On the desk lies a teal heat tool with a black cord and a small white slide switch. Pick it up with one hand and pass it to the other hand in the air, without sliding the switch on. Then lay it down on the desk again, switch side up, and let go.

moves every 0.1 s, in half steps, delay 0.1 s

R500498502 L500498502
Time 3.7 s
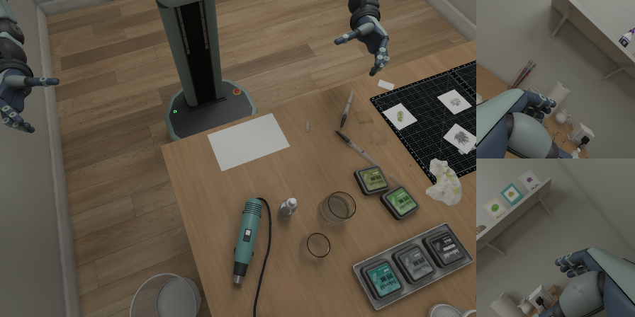C566 R409594323595493470470496405080t513490603i518589604m503590605r489590602e348569418 L568600360429501430430501571081t513510603i518411604m503411605r489410602e591552448

R500502502 L500504502
R500514502e500516500 L500514502e500516500
R500528502e500532500 L500528502e500530500
R500542502e500540498 L500542502e500542498
R500552502e500546494 L500552502e502552496
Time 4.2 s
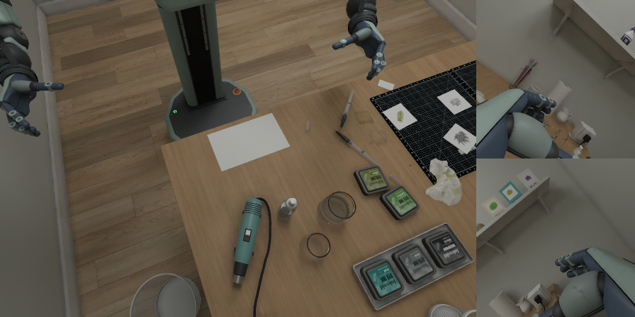C566 R409599323595493470470496405080t513490603i518589604m503590605r489590602e348572417 L568605360429501430430500571081t513510603i518411604m503411605r489410602e591555448

R500552502e500548496 L500550502e502552498
R500542502e500544498 L500542502e500546500
R500540502e500542500 L498540502e500544500
R500540502e500544500 L498542502e500542500
R500540502e500542500 L500542502e500542500
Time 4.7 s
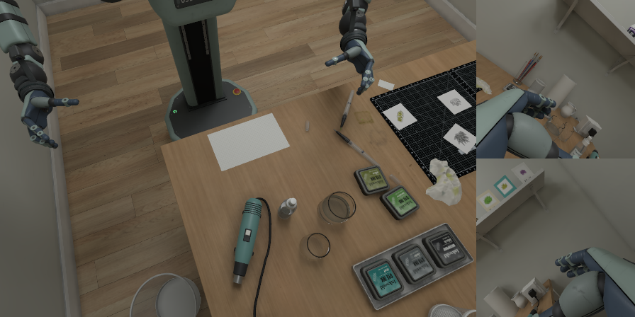C566 R409612323595493470470496405080t513490603i518589604m503590605r489590602e348584417 L568618360429501430430501571081t513510603i518411604m503411605r489410602e591568448

R500542502e500542500 L500542502e500542498
R500540502e500542500 L500540502e500542498
R500538502e500542500 L500538502e500540500
R498530502e500536504 L500530502e498532502
R498518502e500526506 L500518502e496520504
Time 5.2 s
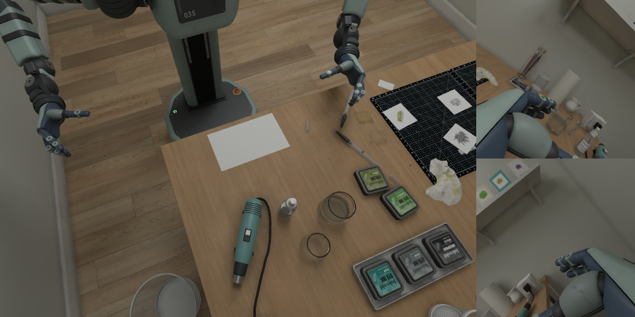C566 R409623323595493470470496405080t513490603i518589604m503590605r489590602e348596417 L568629360429501430430500571081t513510603i518411604m503411605r489410602e591579448

R500504502 L500504502e498508504
hold
hold
hold
hold
L484500486504494496500t500497501i500503501m500503500r500504500
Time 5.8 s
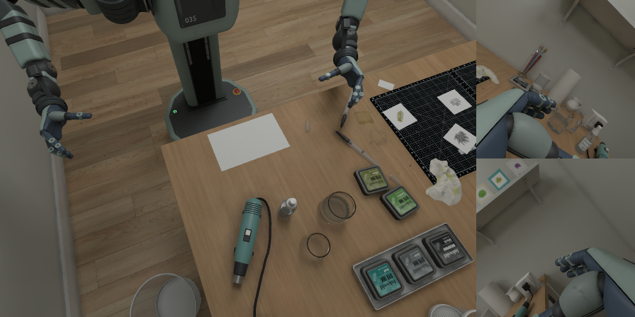C566 R409624323595493470470496405080t513490603i518589604m503590605r489590602e348599417 L568630360429501430430500571081t513510603i518411604m503411605r489410602e591582449

L466502466510490492500t500496501i500505501m500505500r500505500
L447504447518486488500t500495501m500505500r500505500
L437504437520482484500t500495500i500505500m500505500r500505500
L433504433522480484500t500495501i500502500m500501500r500503500
L433504433522478484500t500487501i500507501m500503500
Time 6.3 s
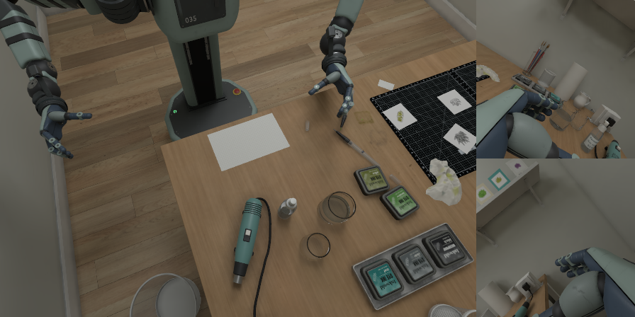C566 R409624323595493470470496405080t513490603i518589604m503590605r489590602e348599417 L559631349437515424423499564076t513505604i518417605m503416605r490416602e586576438

L443502443518482486500t500498500i500501500m500501500
L453502453514486488500t500502499i500499500e405432431
L463502460514486490500e399438443
L463502460514486490500e407452453
L463500460514486490500e423474455
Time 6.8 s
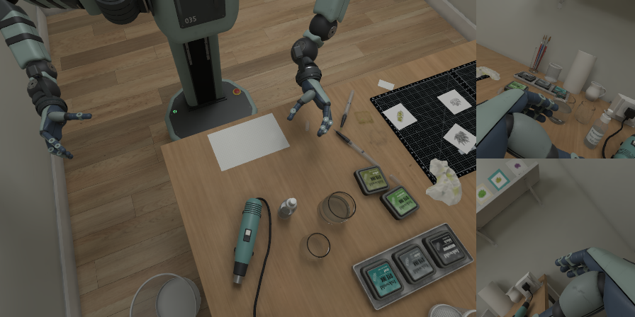C566 R408624323595493470470496405080t513490603i518589604m503590605r489590602e348599418 L544633334451534420414499552071t513502604i518418606m503418605r490417602e564559418

L467502462512486490500e433492455
L463502458514486488500e427502449
L451504443518482486500e409512441
L441504433520478484500e395522437
L437506429522476484500e391532441
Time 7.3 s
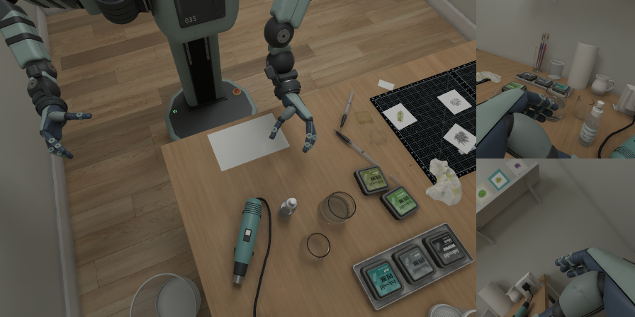C566 R409624323595493470470496405080t513490603i518589604m503590605r489590602e348599417 L533634321465549420409503541072t513503604i518418606m503418605r490417602e543557405

L437510429522478484500e401546447
L445514431518482486500e425564449
L453520435514486488500e447578451
L467524444510490492500e465582458
L479526454506494496500e478574468
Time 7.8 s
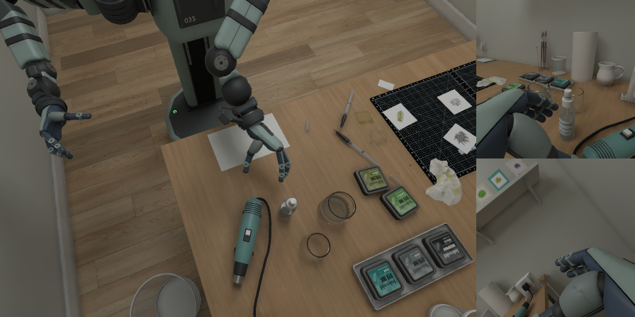C566 R408624323595493470470497405080t513490603i518589604m503590605r489590602e348599417 L517639302487567427404509526072t513503604i518418606m503418605r490417602e520570390

L492522466e490558478
L498516478e498544484
L500508492
hold
L502498502
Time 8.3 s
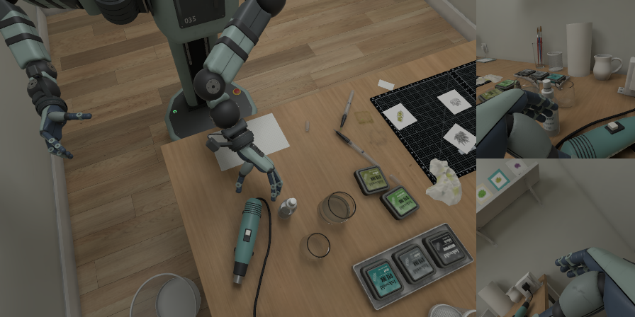C566 R408624323595493470470497405080t513490603i518589604m503590605r489590602e348599418 L514645294490569428403510523072t513503604i518418606m503418605r490417602e518584385

hold
L498506498t500496500i500502500m500503500r500503500
L490528484t500493500i500504500m500505500r500505500e484544488
L482548472i500504500m500505500r500505500e476576482
L485554462t500494500i500504500m500505500r500505500e470592484
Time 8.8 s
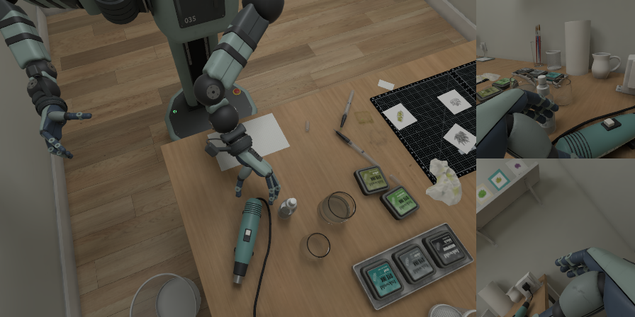C566 R408624323595493470470496405080t513490603i518589604m503590605r489590602e348599418 L512649291490569428403510523065t513498604i518421606m503421605r490421602e517587384

L491548460t500494500i500504500m500505500r500505500e476594494
L496536468t500494500i500504500m500505500r500505500e488582498
L504526480498498498500t500494500i500504500m500505500r500505500e492562502
L506514492500498498500t500495500i500504500m500505500r500505500
Lt500495500i500504500m500505500r500505500
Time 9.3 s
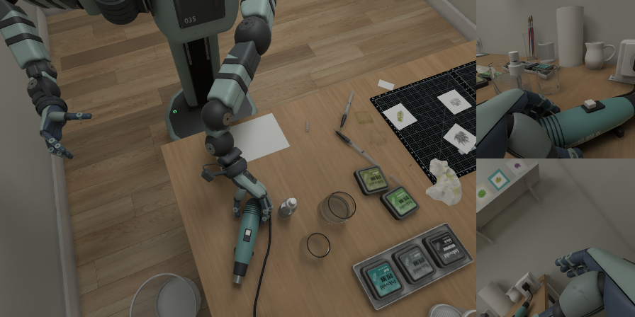C566 R409624323595493470470497405080t513490603i518589604m503590605r489590602e348599418 L511660282491569428403511522050t513490604i518427606m504428605r490428602e512608382

L500496504i500504500m500505500r500505500
Lt500496500i500504500m500505500r499500500
Li500504500m500505500r500499500
Lt500501500i500504500m500505500
Lt500502500i500505500m499500500
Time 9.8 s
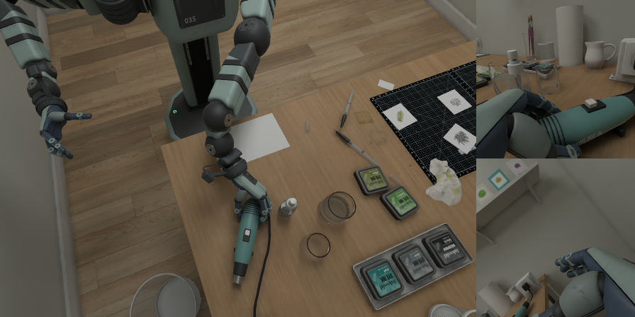C566 R408624323595493470470496405080t513490603i518589604m503590605r489590602e348599418 L510660282491569428403511523041t513487604i517432606m504434605r489431602e512609382

Li500505500m500499500
Lt500498500i500501500m500501500
Lt501484498i500507499m500506499r500502500
Lt502471493i500514497m500510498r500504500
Lt503465489i500519495m500511497r500505500
Lt503467489r500505499
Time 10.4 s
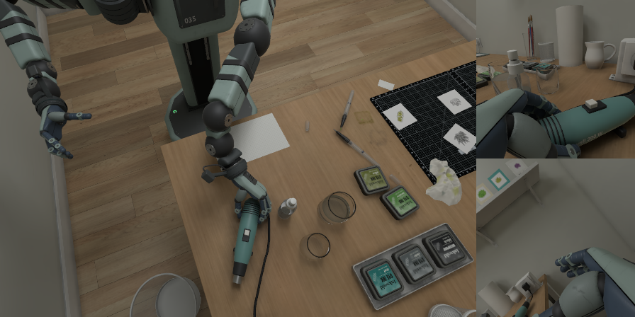C566 R408624323595493470470497405080t513490603i518589604m503590605r489590602e348599418 L510660282491569428403511523037t513486604i518435606m503436605r490432602e512609382

Lt503467489i499521495m501512497r500505499
hold
hold
Lt503466488
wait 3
L502496506
L504496508
